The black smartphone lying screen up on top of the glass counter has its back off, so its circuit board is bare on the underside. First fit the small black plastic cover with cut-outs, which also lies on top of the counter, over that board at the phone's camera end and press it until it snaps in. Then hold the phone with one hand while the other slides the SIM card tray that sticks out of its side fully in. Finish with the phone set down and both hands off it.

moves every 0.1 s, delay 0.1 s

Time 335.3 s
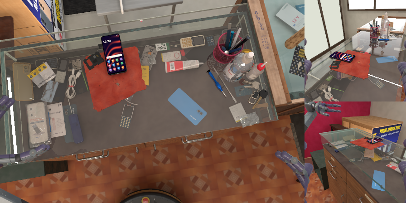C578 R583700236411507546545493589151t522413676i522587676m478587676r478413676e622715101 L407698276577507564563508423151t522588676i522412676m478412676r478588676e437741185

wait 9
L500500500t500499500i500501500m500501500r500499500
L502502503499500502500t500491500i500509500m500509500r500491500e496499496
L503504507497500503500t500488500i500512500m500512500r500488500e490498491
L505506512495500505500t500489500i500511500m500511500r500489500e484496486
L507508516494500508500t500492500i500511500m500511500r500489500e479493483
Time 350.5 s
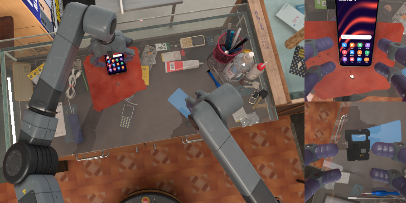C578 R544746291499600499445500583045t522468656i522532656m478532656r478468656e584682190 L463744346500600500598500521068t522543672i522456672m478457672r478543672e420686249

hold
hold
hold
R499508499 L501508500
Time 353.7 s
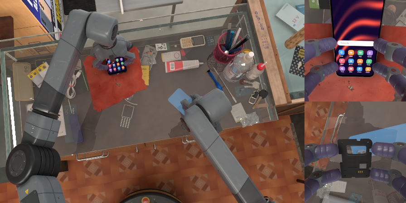C578 R543759291500600500443500582044t522469656i522532656m478532656r478468656e582686189 L463753346500600500597500522056t522537670i522461671m478461671r478540671e420689249

Li500513497m500513497r500486497
Rt500499500i500499500m500500499r500505500 Lt500494498m500514496r500485496
Rt500501499i500497499m500497499r500502499 Lt500493498i500515496m500515496r500483496
Rt500502498i500494498m500494498r500505498 Lt500492498i500516496m500516496r500482496
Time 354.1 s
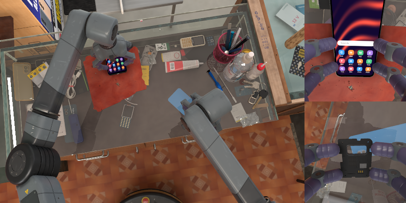C578 R543759291500600500443500582043t522469656i522531656m478531656r478470656e582686189 L463753346500600500597500522056t522537670i522461671m478461671r478540671e420689249

Lt500491497i500517495m500517495r500481495
Lt500490497i500519495m500519495r500480495
Rt500503499i500495498 Lt500489497m500520494r500479494
Li500521494m500521494r500478494
Lt500488496i500522493m500522493r500477493
L501500500t500487496i500523493m500523493r500475493
R501501499 L501492500t500486496i500524493m500524493
R501498499 L501481500t500485495i500525492m500525492r500473492
R501495499 L503467497500500497500t500484495i500526492m500526492r500472491
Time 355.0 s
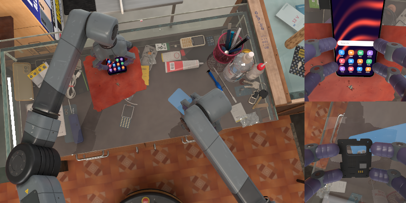C578 R543759291500600500443500582043t522469656i522531656m478531656r478470656e582686189 L463751346500600499598500522056t522537670i522462671m478462671r478540671e420687249

R500491499 L505459493499500493500i500527491m500527491r500471490
R500484499 L507464488498499487500t500483494i500528491m500528491r500470490
R500479499 L509475485496499483500t500482494i500529490m500529490r500469489
R500474500500501500500 L510481483496499482500t500481494i500530490m500530490r500467489e486504489
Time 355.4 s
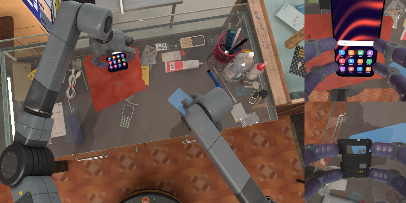C578 R544754291500600500444500583043t522469656i522531656m478531656r478470656e583684189 L466736342514599498596487523056t522536670i522462671m478462671r478540671e414685247

R500471501499503501500 L511481484496499481500t500480493i500531489m500531489r500466488
R500469500499505502500 L511481483496499481500i500532488m500533488
R499469499499508503500 L511481483496499481500t500479492i500533488m500534488r500464487
R500471499498510504500 L512481483496499481500t500478492i500534487m500535487r500463486
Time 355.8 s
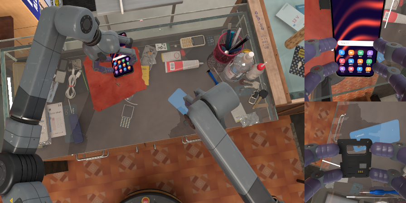C578 R543741291498600499448499586043t522469656i522531656m478531656r478470656e585680190 L472728335540591493589463526056t522536671i522462671m478462671r478540671e408687241

R501473500497510504500 L512481483495499481500i500535487r500462486
R500474501497510504500e499488503 L512482483495500481500t500477491i500536486m500537486r500461485
R499475501498511504500e501488503 L511483484496500481500t500476490i500537485m500538485r500460484
R499474500498511504500 L512483483496499481500t500475491i500538485r500459484e501524486
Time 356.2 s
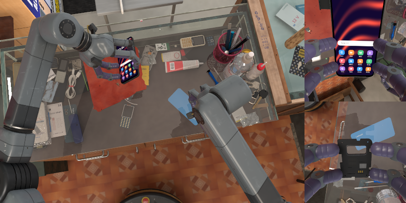C578 R543729291492600497463500593043t522469656i522531656m478531656r478470656e585675191 L478719328564576488575441529055t522536670i522462671m478462671r478540671e405693235

R500473499498510504500 L512482483495499481500t500474490i500539484m500540484r500458483
R500474499498510504500 L512482482495500481500i500540483m500541483
R500474500498511504500 L512482483496500481500t500473489i500541483r500457482
R499474501498511504500e503485501 L512482483496500481500
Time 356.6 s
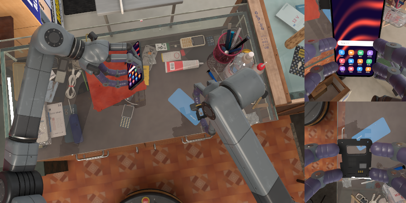C578 R542718291485599496478501598043t522469656i522531656m478531656r478470656e585672192 L484711320583554485556424535055t522536670i522462671m478462671r478540671e407703229

R499474500498510504500e506480501 L512482484495500481500
R501473500498510504500e504483501 L513483483495500482500
R501474500498511504500e502488501 L514483483496500482500
R500474500498511504500 L513483483496500481500
